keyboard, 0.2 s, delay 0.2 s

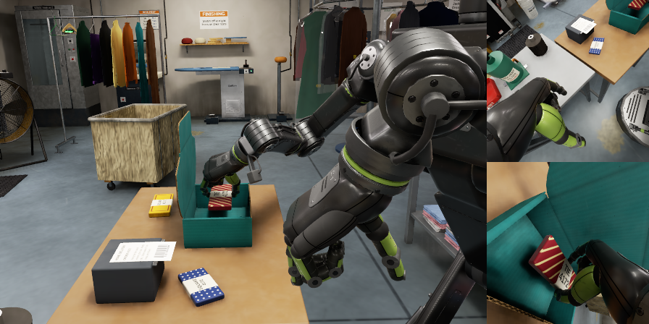R -69 371 987, -1 85 52, -100 -1 0, 36, tips 16 12 124, 15 79 125, 6 45 63, -10 42 56, -22 42 51. L 101 232 373, 32 93 17, 91 -26 -32, 62, tips 15 5 124, 16 -99 125, 6 -43 74, -10 -40 66, -21 -39 60. Base. Camera 458, -1 28 96, 100 2 0

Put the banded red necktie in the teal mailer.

R> a1 f23 w2 x15
